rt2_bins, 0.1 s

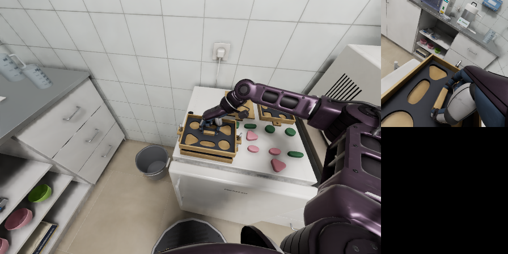R 445 -144 82, -22 8 -97, 33 95 0, 25, tips 13 14 104, 13 64 105, 5 38 53, -9 36 47, -18 35 43. Base. Camera 127 -16 511, 63 -11 -77, -17 -99 0

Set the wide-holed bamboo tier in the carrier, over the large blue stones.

0 128 127 128 128 128 124 225 128 128 128 128 128 128 128 128 128 128 128 128 128 128 128 128 128 128
